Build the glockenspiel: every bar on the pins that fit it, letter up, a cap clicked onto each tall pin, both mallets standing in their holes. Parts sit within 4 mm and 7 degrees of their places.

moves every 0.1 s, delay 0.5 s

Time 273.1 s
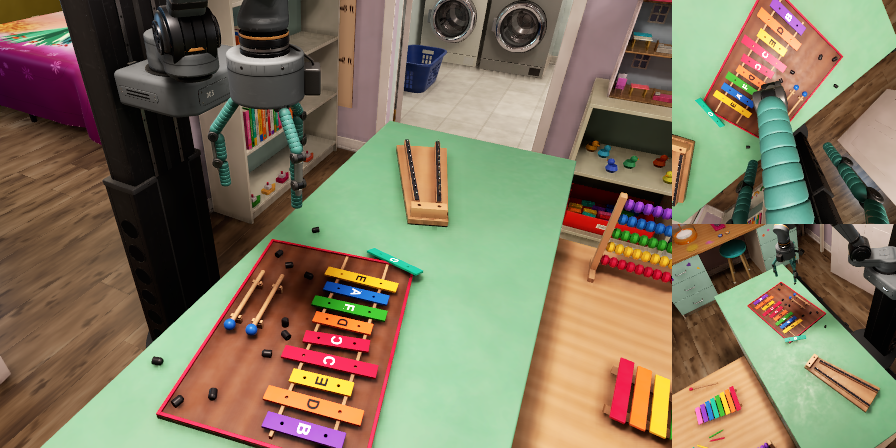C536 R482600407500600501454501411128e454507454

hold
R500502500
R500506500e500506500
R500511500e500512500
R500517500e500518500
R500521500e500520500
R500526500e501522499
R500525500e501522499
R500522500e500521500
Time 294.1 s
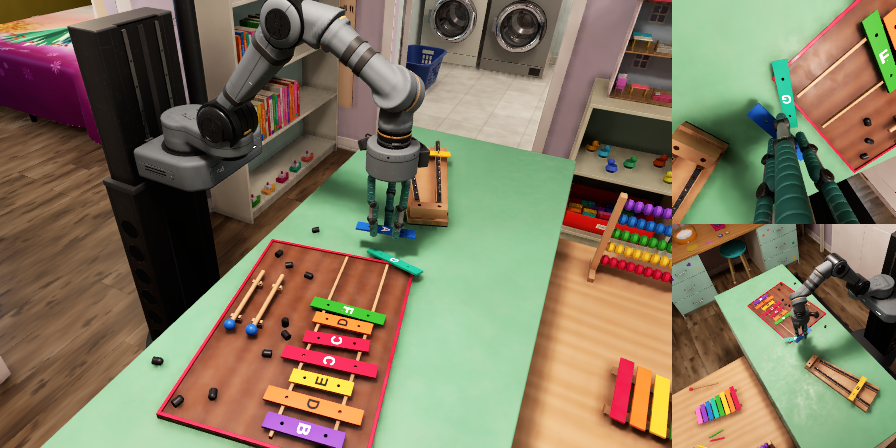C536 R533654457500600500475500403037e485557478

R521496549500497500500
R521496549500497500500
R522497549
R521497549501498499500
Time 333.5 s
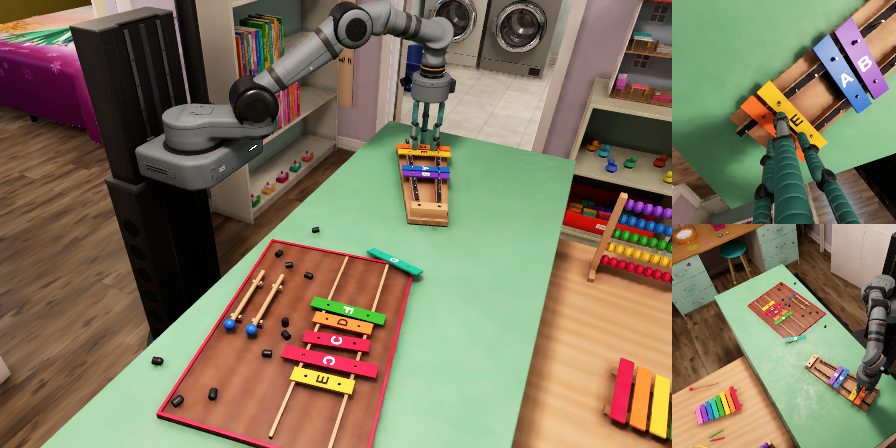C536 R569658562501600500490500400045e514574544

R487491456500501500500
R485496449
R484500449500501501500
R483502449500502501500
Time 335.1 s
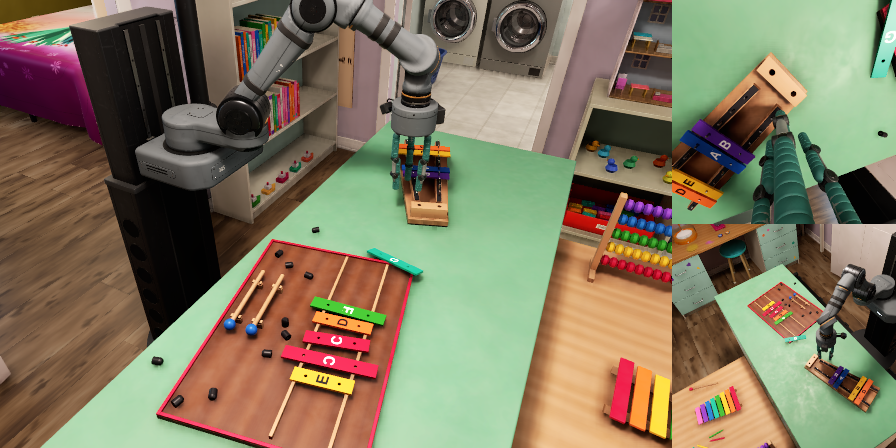C536 R548653498501600500485500401046e495556506

R484502448499501500500
R484502448499502500500
R483502448
R483503448500501500500
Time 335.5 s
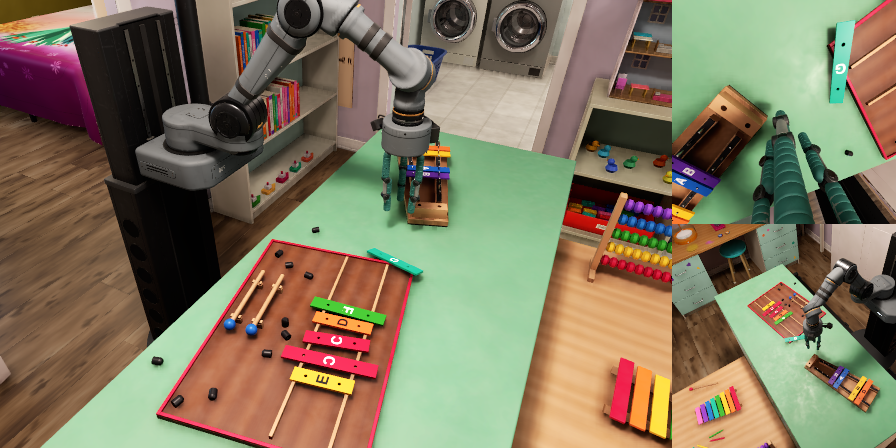C536 R541654476501600500482500402046e491555493

R483503448500501500500
R483502448499502500500
R483502448
R483502448499501500500
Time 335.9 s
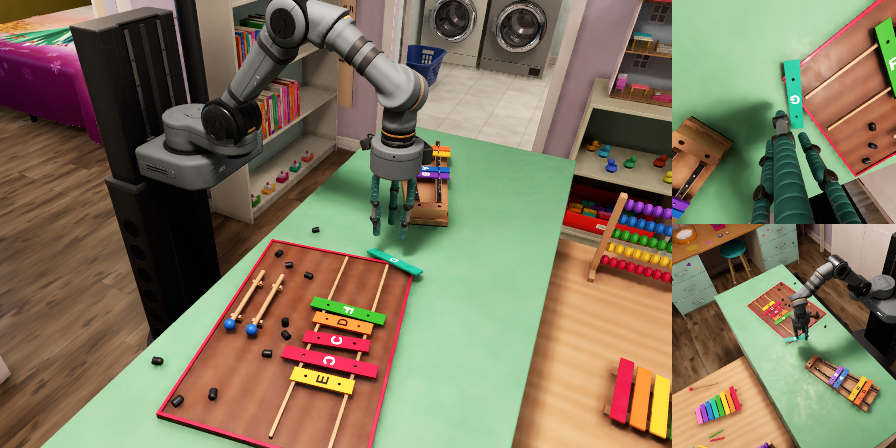C536 R534655453500600500480500402046e487557481

R484502448500502500500
R484502448
R484503449499501500500
R484503452499501500500
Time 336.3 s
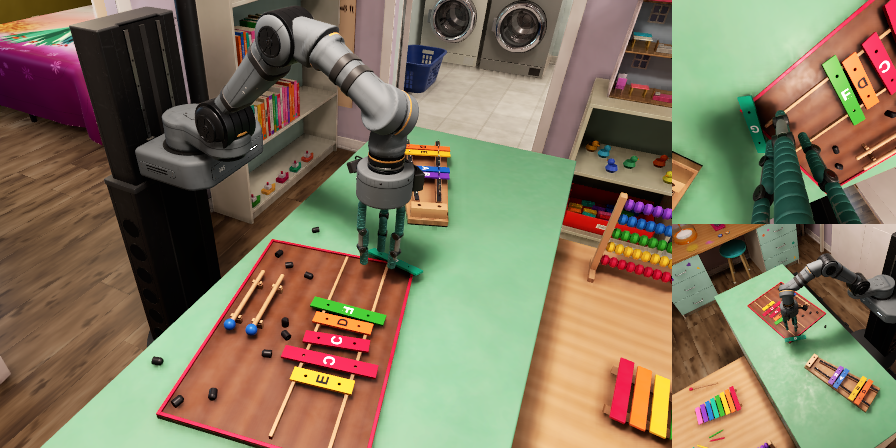C536 R527656431500600500478500402046e484561467

R487503460499501500500
R491504471499501500500
R496503484
R499501493
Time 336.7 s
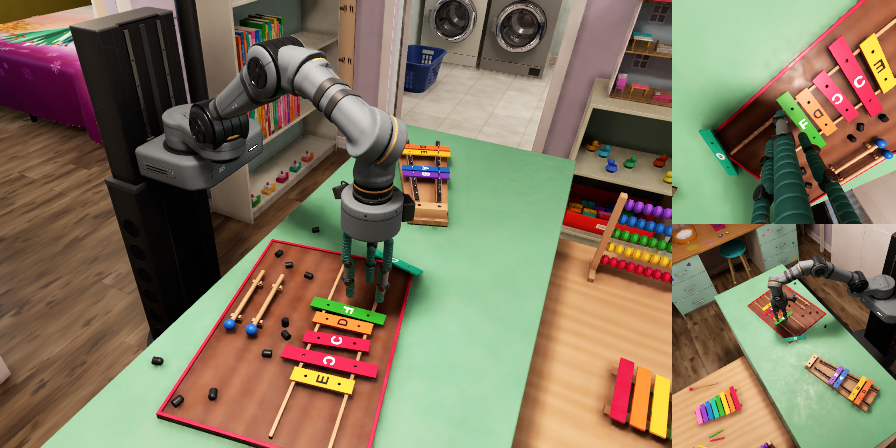C536 R519657409500600501476501403046e481570453

hold
hold
R501500500
hold
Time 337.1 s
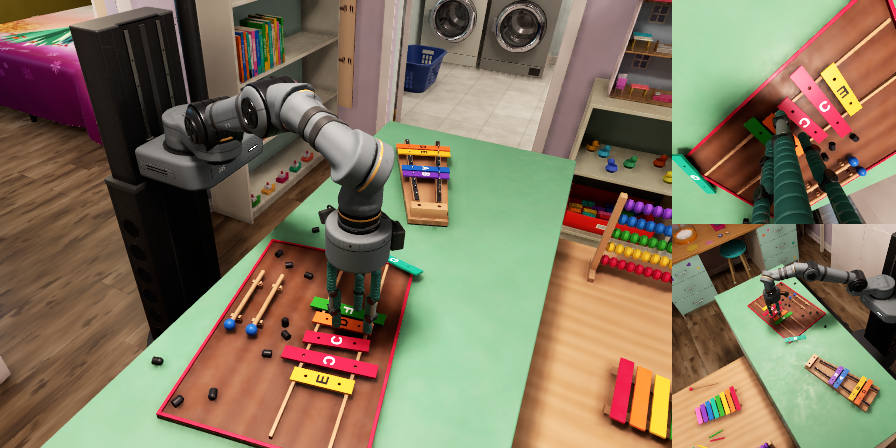C536 R514658394500600500475500403046e479583441

B500495500
B500483500
B500468500
B500455499
B500448499
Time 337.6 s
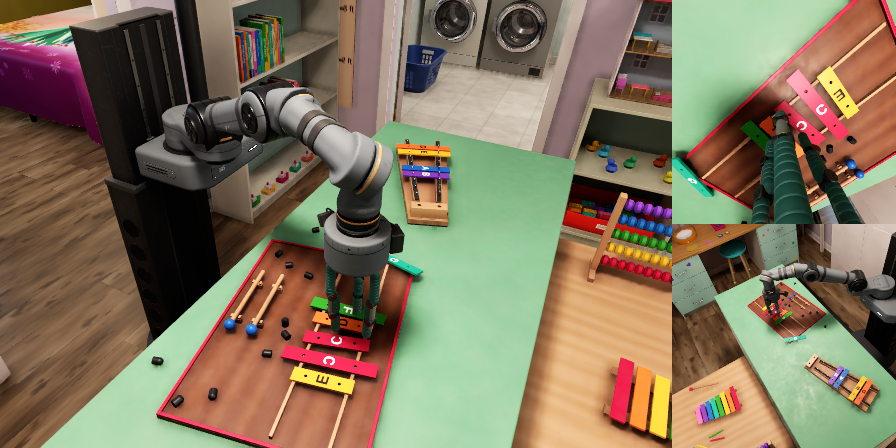C536 R514658393500600500475500403046e479585440

B500449499
B500458500
B500472500
hold
